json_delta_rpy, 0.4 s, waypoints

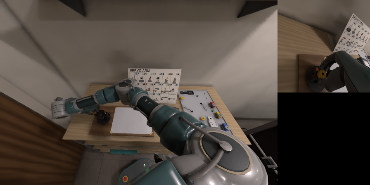R 543 83 128, 1 0 -100, 43 -90 0, 24, tips 13 28 125, 24 67 126, 5 68 126, -10 43 56, -22 42 51. Base. Head -29 50. Camera 122 -37 703, 56 -31 -77, -49 -87 0

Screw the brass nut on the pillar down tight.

{"arm": {"position": {"x": -1.4, "y": -2.0, "z": -0.6}, "rotation": {"roll": 0.0, "pitch": 0.4, "yaw": 45.8}, "grip": 0.32, "thumb": {"thumb_x": 1.5, "thumb_y": -4.2, "thumb_z": -0.5}, "index": {"index_x": 0.0, "index_y": 3.8, "index_z": -0.5}, "middle": {"middle_x": 1.2, "middle_y": 1.4, "middle_z": -0.3}, "ring": {"ring_x": 0.1, "ring_y": -2.7, "ring_z": 5.3}, "little": {"little_x": 1.0, "little_y": -2.5, "little_z": 5.2}}, "base": {"forward": -0.6, "left": -0.7, "turn_left": 0.0}, "head": {"pan": 0.1, "tilt": 0.0}}
